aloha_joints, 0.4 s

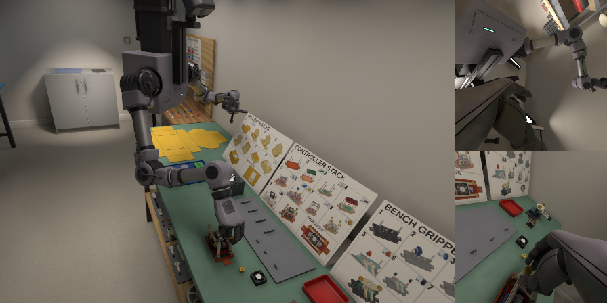R joints 16 20 95 -3 -83 38, 539 -457 88, -1 -1 -100, 77 -64 0, 15, tips 13 31 124, 22 63 125, 5 60 124, -12 41 57, -27 39 53. L joints -11 53 138 158 -36 -166, 359 108 349, 74 -64 18, 66 65 -39, 96, tips 15 12 123, 26 -105 124, 5 -106 125, -16 -106 122, -40 -102 103. Torso joints 471. Base. Camera 694 -1106 727, -26 86 -44, 95 32 7
[-0.192, 0.920, 2.414, 2.761, -0.637, -2.901, 1.00, 0.015, 0.012, 0.123, 0.026, -0.105, 0.124, 0.005, -0.106, 0.125, -0.016, -0.106, 0.122, -0.040, -0.102, 0.103, 0.286, 0.354, 1.666, -0.061, -1.449, 0.672, 0.15, 0.013, 0.031, 0.124, 0.022, 0.063, 0.125, 0.005, 0.060, 0.124, -0.012, 0.041, 0.057, -0.027, 0.039, 0.053, 0.471, 0.000, 0.000, 0.000]

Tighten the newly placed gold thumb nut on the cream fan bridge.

[-0.192, 0.920, 2.413, 2.762, -0.636, -2.903, 1.00, 0.015, 0.012, 0.123, 0.026, -0.105, 0.124, 0.005, -0.106, 0.125, -0.016, -0.106, 0.122, -0.040, -0.102, 0.103, 0.232, 0.651, 1.683, 0.747, -1.256, -0.134, 0.18, 0.014, 0.031, 0.125, 0.022, 0.063, 0.125, 0.005, 0.062, 0.125, -0.011, 0.040, 0.065, -0.027, 0.038, 0.058, 0.471, 0.000, 0.000, 0.000]
